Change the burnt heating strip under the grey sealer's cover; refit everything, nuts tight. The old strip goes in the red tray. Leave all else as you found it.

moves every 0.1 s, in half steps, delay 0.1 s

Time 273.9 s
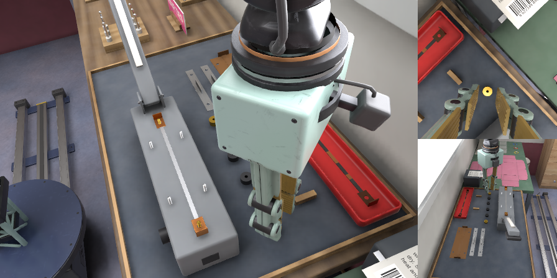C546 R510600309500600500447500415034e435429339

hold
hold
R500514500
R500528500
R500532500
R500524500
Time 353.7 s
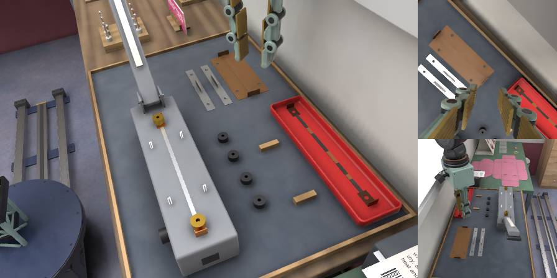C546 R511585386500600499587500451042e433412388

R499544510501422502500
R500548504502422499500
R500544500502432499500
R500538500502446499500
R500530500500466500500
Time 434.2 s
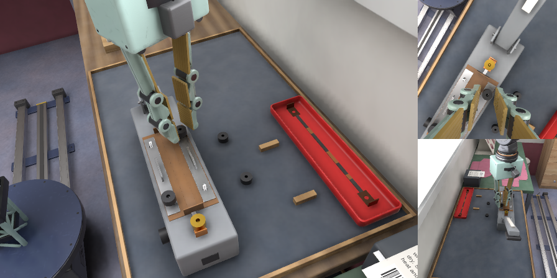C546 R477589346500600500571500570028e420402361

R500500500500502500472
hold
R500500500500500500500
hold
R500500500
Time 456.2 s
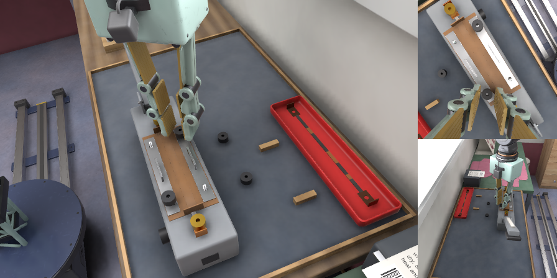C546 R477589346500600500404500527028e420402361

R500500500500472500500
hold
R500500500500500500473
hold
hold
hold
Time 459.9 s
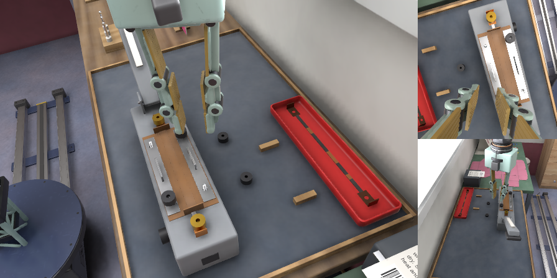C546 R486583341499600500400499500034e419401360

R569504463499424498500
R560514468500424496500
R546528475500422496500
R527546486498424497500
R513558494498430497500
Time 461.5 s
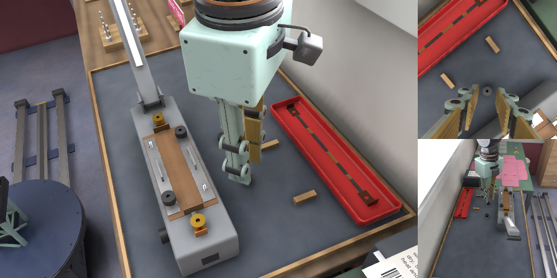C546 R502599332500600500455500411034e434420353

R500528500
R500532500
R500524500
R500514500
hold
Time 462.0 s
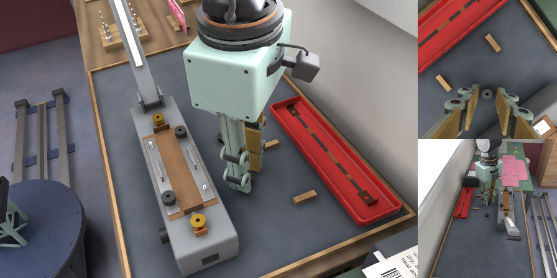C546 R502605332500600500455500411034e437424352

hold
R500498500502498499466
hold
R500500500500500500500
hold
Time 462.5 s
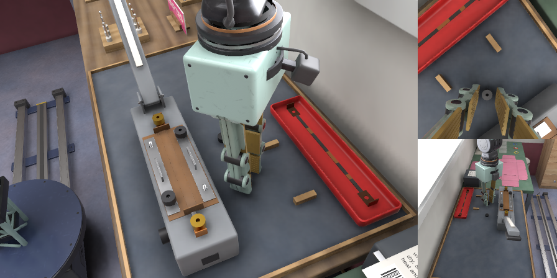C546 R502606332500600501456500410026e437425351

hold
hold
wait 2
R500492500500498500500
R500482500500492500500
R500474500500472500500
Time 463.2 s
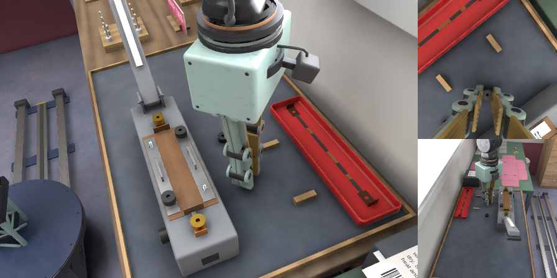C546 R502605332500600500456500410018e437424352

R500472500500450500500
R500468500500436500500
R500464500500430500500
R500464500501426502500
R499466498501424502500
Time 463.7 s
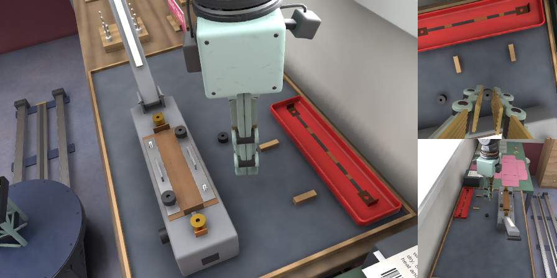C546 R502596332501600500507500400018e433419353

R499466498500426500500
R499466498500426500500
R496470498500426500500
R492474495500426500500
R489478490500426500500
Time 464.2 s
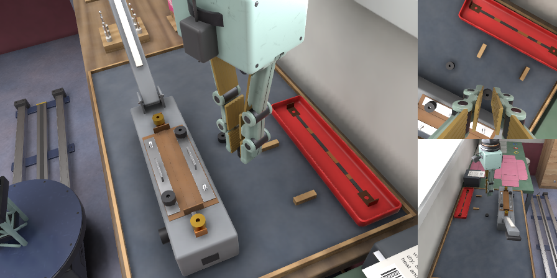C546 R501588332500600500569500428018e429413354

R488482488498426501500
R485488486499426503500
R481490484501426502500
R479494480500426500500
R477496477500424500500
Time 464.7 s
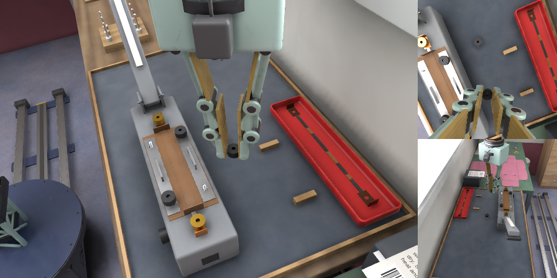C546 R497584328500600500599500488018e425410352

R477498477500426500500
R474502476501426502500
R472502477498426501500
R473502474498426501500
R475500478498430501500
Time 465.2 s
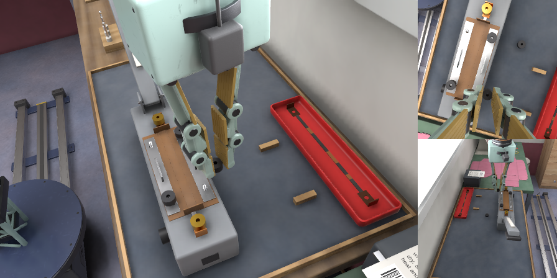C546 R491584322500600500584500554018e421407348

R479504480500440500500
R487508487500460500500
R494510494500482500500
R497508499499494503500
hold
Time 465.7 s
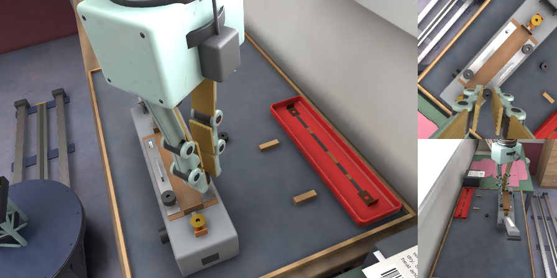C546 R487585318500600500558499581018e420407345

hold
hold
hold
R502504499
R500508500
R500510500
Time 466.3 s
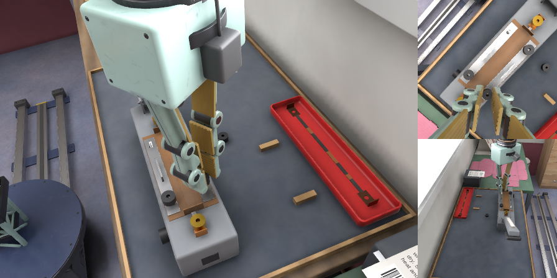C546 R487586318499600500557500582018e420407345

R500510500501498497500
R500510500
R500512500
R501508502
R500504500
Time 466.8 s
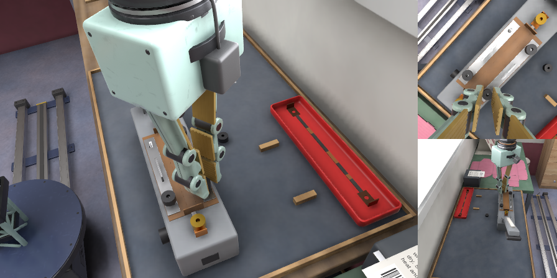C546 R487589319500600500557499582018e421409344

hold
R500502500
hold
hold
R500502500500534500500
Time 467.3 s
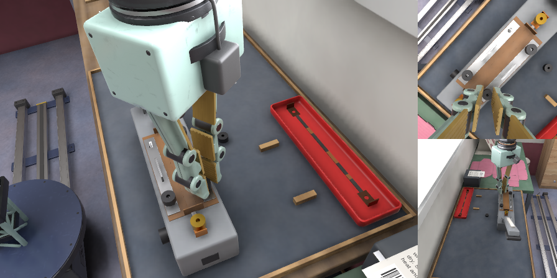C546 R487589319500600500557499582018e421409344

R500502500500570500500
R500502500500584500500
R500502500500584500500
R500502500500584500500
R500502500500584500500
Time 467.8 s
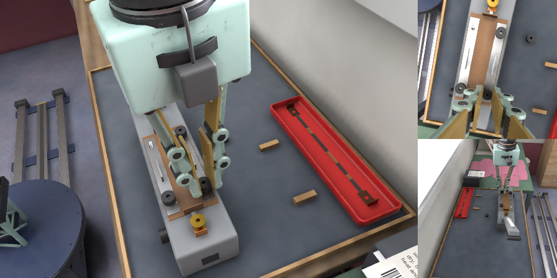C546 R487589319501600500594500534018e421409345

R500502500501584502500
R500502500500584500500
R500502500500584500500
R500502500500584500500
R500502500502584499500
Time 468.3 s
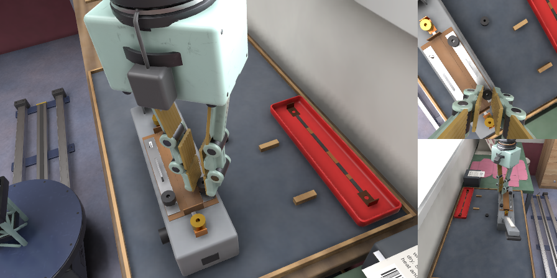C546 R487589319500600500591500459018e422409345

R500502500502584499500
R500502500500584500500
R500502500500582500500
R500502500500582500500
R500502500502584499500
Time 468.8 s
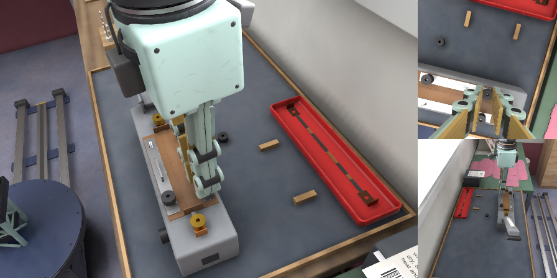C546 R487589319500600500537500407018e422409345

R500502500502584499500
R500502500502584499500
R500502500500584500500
R500502500501584502500
R500502500502582499500
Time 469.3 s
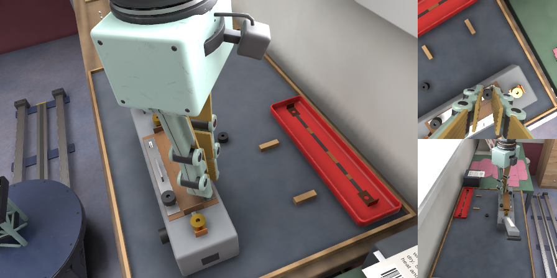C546 R487589319500600500461500408018e422409345

R500502500502582499500
R500502500500584500500
R500502500501584502500
R500502500502582499500
R500502500500582500500
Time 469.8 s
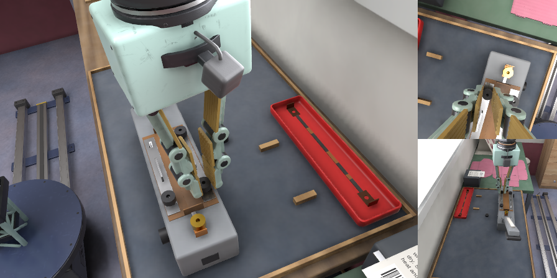C546 R487589319500600500408500461018e422409345

R500502500500584500500
R500502500500584500500
R500502500502582499500
R500502500502582499500
R500502500500582500500
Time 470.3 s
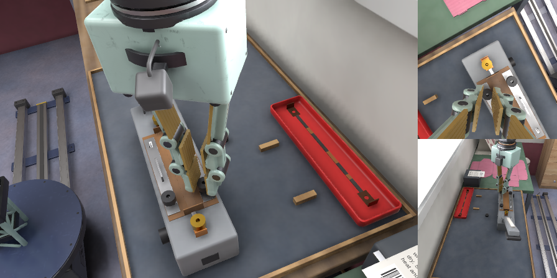C546 R487589319500600500407500536018e422409345

R500502500500582500500
R500502500500582500500
R500502500502584499500
R500502500500584500500
R500502500500584500500
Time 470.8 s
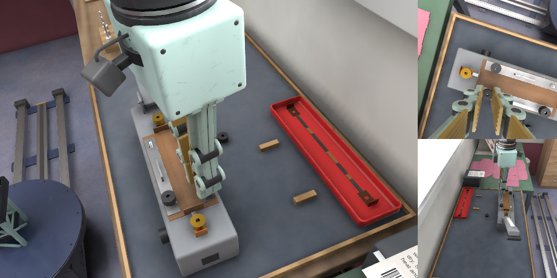C546 R487589319500600500451500587018e422409345

R500502500500582500500
R500502500502572499510
R500502500502542499500
R500502500500514500500
hold
